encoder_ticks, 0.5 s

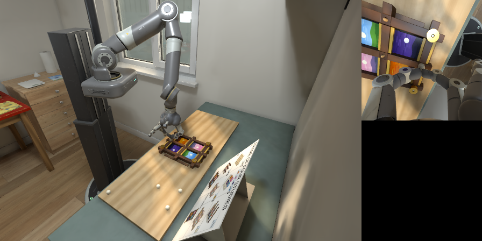R joints -31 57 -40 133 84 38 90, 413 -53 68, 0 0 -100, -99 13 0, 0, tips 0 -12 158, 30 120 161, 0 7 160, -30 120 161. Torso joints 886. Base. Camera 622 -885 729, -15 83 -54, 98 19 1
1690,2696,1593,3557,3002,2478,3076,0,0,-12,158,30,120,161,0,7,160,-30,120,161,886,0,0,2048

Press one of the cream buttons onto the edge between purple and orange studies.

1697,2717,1605,3547,3027,2478,3059,0,0,-11,157,30,110,168,0,4,158,-30,115,165,885,0,0,2048
